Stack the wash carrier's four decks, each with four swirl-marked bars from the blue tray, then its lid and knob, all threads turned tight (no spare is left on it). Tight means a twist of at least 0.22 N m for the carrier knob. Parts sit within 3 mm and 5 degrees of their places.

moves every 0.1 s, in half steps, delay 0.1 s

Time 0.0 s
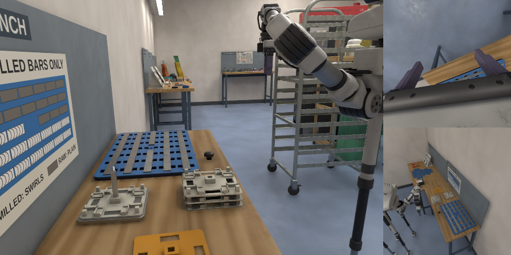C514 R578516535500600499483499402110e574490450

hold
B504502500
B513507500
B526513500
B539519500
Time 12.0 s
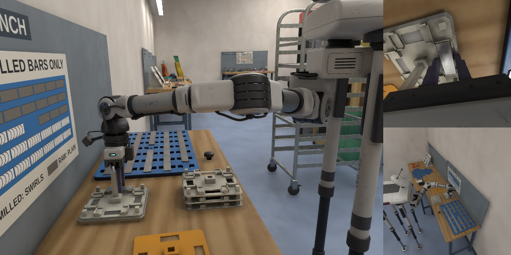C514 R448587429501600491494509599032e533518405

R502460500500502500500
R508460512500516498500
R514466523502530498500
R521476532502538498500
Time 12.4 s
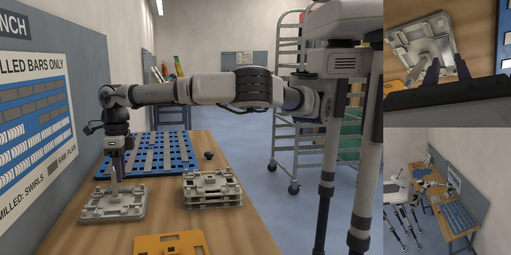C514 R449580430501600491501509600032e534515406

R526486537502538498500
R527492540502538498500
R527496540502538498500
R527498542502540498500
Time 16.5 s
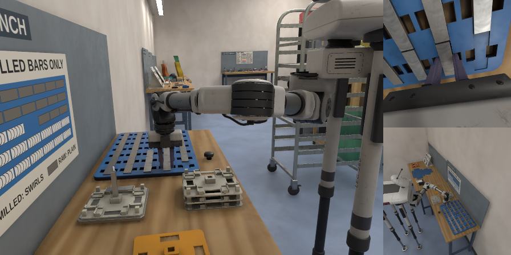C514 R478590472501600499600499509024e534521403

R490458486
R481450470500500498500
R466446451
R455446437500500498500
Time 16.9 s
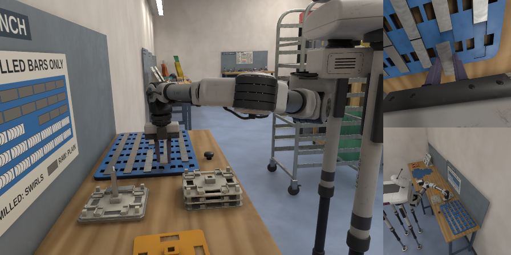C514 R475581468501600500600499509024e536518403

R446448427500500498500
R445452423498502498500
R445458421498502498500
R443460421
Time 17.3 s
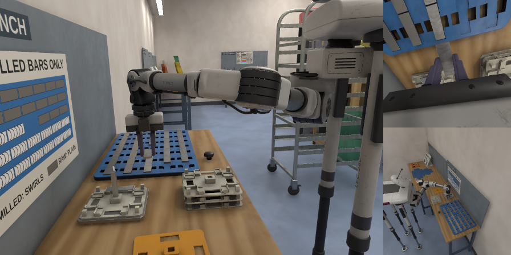C514 R464571453503600500600497508024e537515402

R441464420500500498500
R441468420
R440474418498500498500
R440478416498500498500
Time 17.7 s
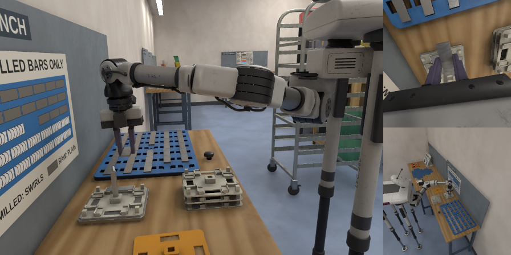C514 R451563436505600500600495508024e534514405

R438488416
R440502418500502498500
R448532429498502498500
R461562448
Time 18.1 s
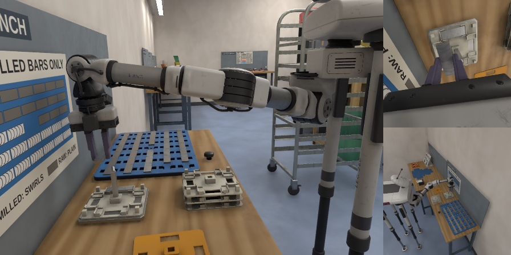C514 R439561419507600501599493507024e526515415

R477578471498500500500
R492582490
R498570498498500500500
R500550500
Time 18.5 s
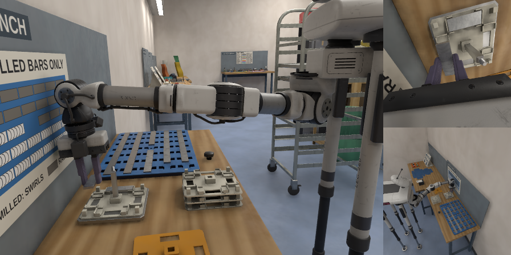C514 R435577414508600500599492507024e520524419

R500526502500500498500
hold
hold
hold
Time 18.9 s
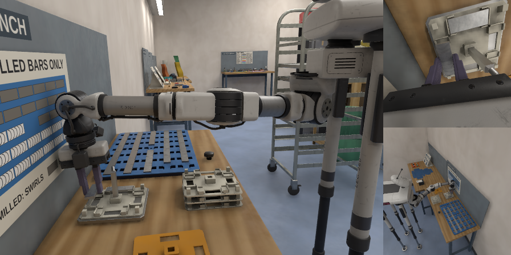C514 R435582414509600500599491507024e520527419

R500512498
R500524500
R500528500
R498522500498500502500
R498514500
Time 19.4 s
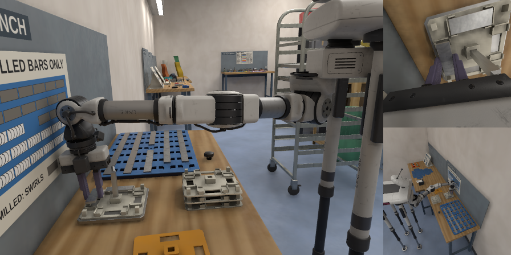C514 R435585414509600500599491507024e520529418

R500510500
hold
R500506498
hold
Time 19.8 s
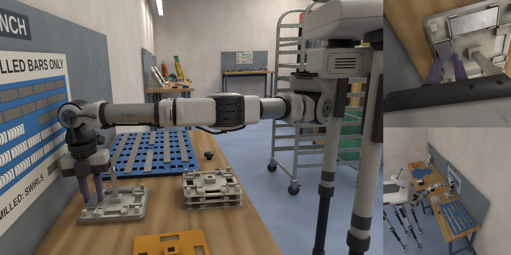C514 R435588414508600499599492507024e520530418

R500500500500500500500
R500500500500500500510
R500500500500500500508
hold
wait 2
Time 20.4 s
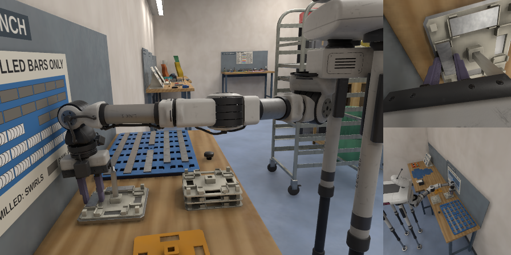C514 R435588414508600499599492507034e520530418

R500500500
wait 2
R500492500
R500482500
R500468500
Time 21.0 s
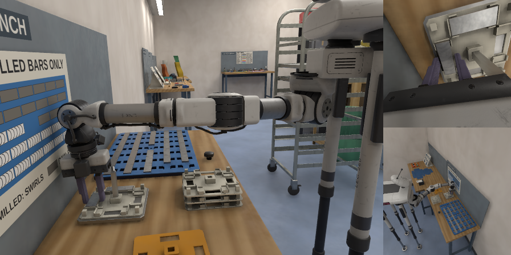C514 R435587414508600499599492507032e521530418

R500458500
R500444500
R500434502
R503418507500500502500
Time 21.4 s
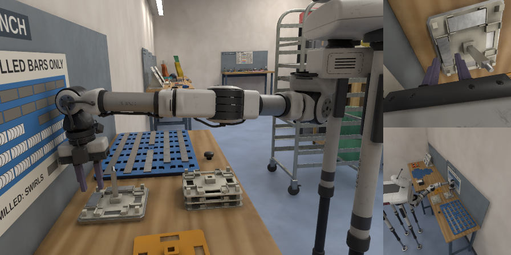C514 R435577414508600499599492507032e520525419

R507412518
R522434547501500504500
R537468576
R544494591500498502500
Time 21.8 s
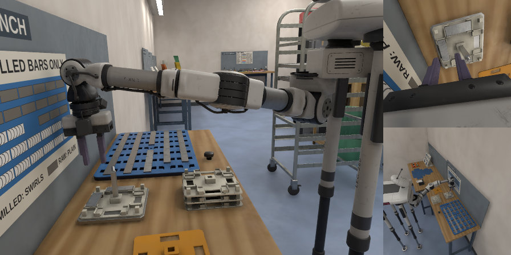C514 R438562421506600499600494507032e523517418

R543506597500498502500
R543516597
R546522596502500502500
R544528595502498502500
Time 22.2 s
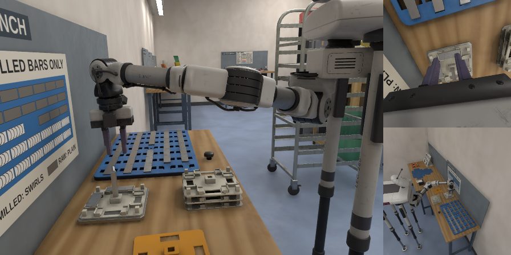C514 R447564440504600499600496508032e529515411

R542534593502498502500
R540542591
R539548586502500502500
R533554575
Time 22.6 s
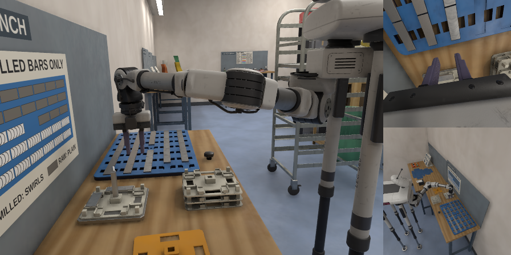C514 R456572459502600499600498509032e530516409

R528554560500500502500
R517550540
R508542522502498502500
R503524507
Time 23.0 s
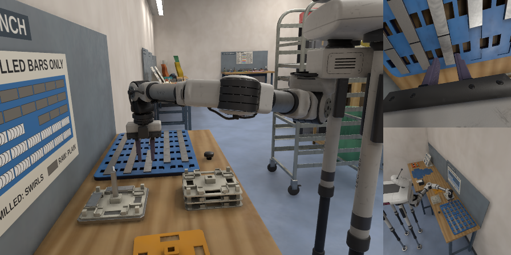C514 R461583470501600499600499509032e528519410

R502510500
hold
R500500500
R500502500
R500512500
